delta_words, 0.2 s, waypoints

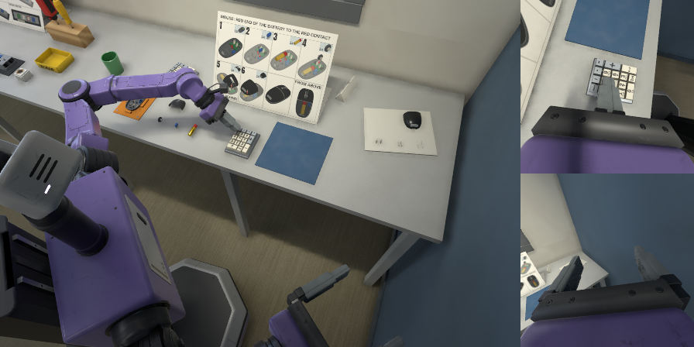R 109 473 73, 87 7 49, 50 -6 -87, 94. L -139 851 707, 61 76 -23, -35 0 -94, 0. Camera 915, -5 85 52, 100 6 0

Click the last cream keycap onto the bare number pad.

R left 2 near 1 cw 1 L left 20 up 40 near 20 ccw 10 open 40
